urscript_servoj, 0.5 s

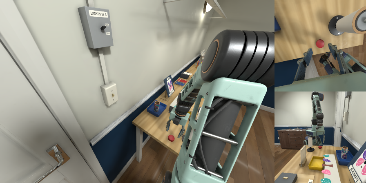R joints 39 18 8 126 -4 35 20, 350 -198 91, 0 0 -100, -75 -66 0, 68. Torso joints 351. Base. Camera 8 119 686, 82 -15 -56, -18 -98 0
servoj([0.6868, 0.3212, 0.1428, 2.2045, -0.0686, 0.6193, 0.3516])
rq_move(129)
set_torso([0.351])
set_base([0.000, 0.000, 0.0000])

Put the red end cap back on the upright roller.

servoj([0.6987, 0.4054, 0.1617, 2.2218, -0.1191, 0.5221, 0.4085])
